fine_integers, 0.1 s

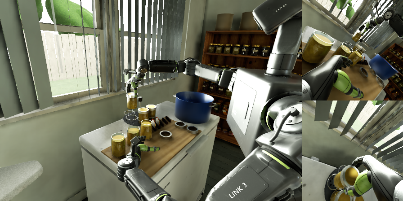R 624 -401 203, -1 -1 -100, 74 -68 0, 65, tips 15 6 125, 24 86 126, 6 86 126, -10 43 56, -22 42 51. L 431 -87 70, -61 -76 -21, -78 62 -1, 90, tips 15 6 125, 21 -99 126, 4 -100 125, -12 -100 122, -27 -97 106. Base. Camera 309 562 527, 18 -92 -34, -98 -20 4
62434,-40107,20350,28723,12632,-135,6488,1540,584,12452,2377,8580,12570,621,8563,12560,-989,4280,5561,-2178,4163,5091,43082,-8670,7019,7911,-16538,6434,9006,1493,576,12458,2086,-9907,12565,385,-9953,12550,-1239,-10013,12201,-2710,-9692,10608,0,0,0

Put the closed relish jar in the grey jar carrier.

62486,-40095,16912,28696,12668,-245,4992,1657,4082,11947,2239,7107,12473,617,6571,12157,-1004,4264,5606,-2139,4164,5096,43097,-8668,7010,7902,-16529,6443,9066,1486,578,12455,2080,-9919,12562,393,-10039,12532,-1234,-10034,12197,-2781,-9983,10455,-3,-7,2
